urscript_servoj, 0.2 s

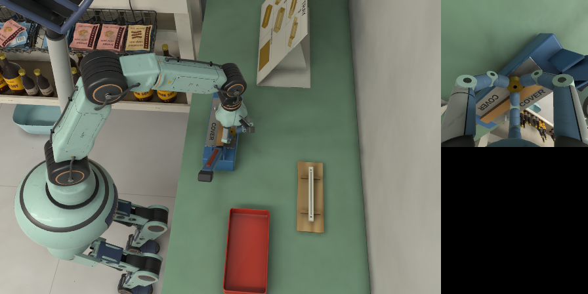R joints -22 13 96 -6 60 -168, 437 168 83, 0 -1 -100, -98 -22 0, 21, tips 0 -18 132, 17 8 132, -15 9 132. Torso joints 144. Base. Camera 512 -677 1334, -7 53 -84, 100 8 -4
servoj([-0.3794, 0.2293, 1.6842, -0.0976, 1.0468, -2.9403])
rq_move(218)
set_thumb([0.000, -0.018, 0.132])
set_index([0.017, 0.008, 0.132])
set_middle([-0.015, 0.009, 0.132])
set_torso([0.144])
set_base([0.000, 0.000, 0.0000])

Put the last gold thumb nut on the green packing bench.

servoj([-0.3796, 0.2285, 1.6841, -0.0976, 1.0472, -2.9374])
rq_move(244)
set_thumb([0.000, -0.014, 0.129])
set_index([0.008, 0.004, 0.126])
set_middle([-0.006, 0.006, 0.127])
set_base([0.000, 0.000, -0.0001])
